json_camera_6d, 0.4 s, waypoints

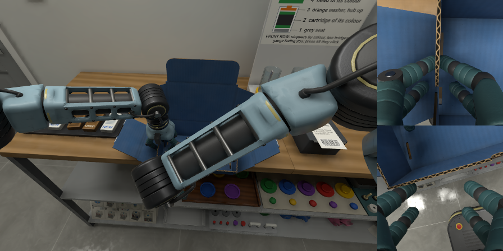R -53 155 503, 0 29 96, 93 35 -10, 54, tips 18 -35 131, 19 36 131, -19 36 132, -19 -36 132. L -82 64 616, 2 55 84, 100 6 -6, 0, tips 19 4 130, 19 -9 131, -19 -22 131, -19 20 131. Base. Camera 1350, 0 -72 -70
{"right": {"position": [-0.053, 0.155, 0.503], "rotation": [0.368, -0.890, 0.271, 0.930, 0.353, -0.103], "gripper": 0.054, "thumb": [0.018, -0.035, 0.131], "index": [0.019, 0.036, 0.131], "middle": [-0.019, 0.036, 0.132], "ring": [-0.019, -0.036, 0.132]}, "left": {"position": [-0.082, 0.064, 0.616], "rotation": [0.080, -0.835, 0.544, 0.997, 0.058, -0.058], "gripper": 0.000, "thumb": [0.019, 0.004, 0.130], "index": [0.019, -0.009, 0.131], "middle": [-0.019, -0.022, 0.131], "ring": [-0.019, 0.020, 0.131]}, "base": [0.000, 0.000, 0.000]}

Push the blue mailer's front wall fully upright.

{"right": {"position": [-0.051, 0.131, 0.516], "rotation": [0.369, -0.889, 0.270, 0.929, 0.355, -0.102], "gripper": 0.055, "thumb": [0.018, -0.036, 0.132], "index": [0.019, 0.036, 0.132], "middle": [-0.019, 0.036, 0.132], "ring": [-0.019, -0.037, 0.132]}, "left": {"position": [-0.083, 0.066, 0.619], "rotation": [0.079, -0.829, 0.553, 0.997, 0.058, -0.056], "gripper": 0.000, "thumb": [0.019, -0.018, 0.118], "index": [0.019, 0.026, 0.107], "middle": [-0.019, -0.023, 0.132], "ring": [-0.019, 0.020, 0.131]}, "base": [0.000, 0.000, 0.000]}
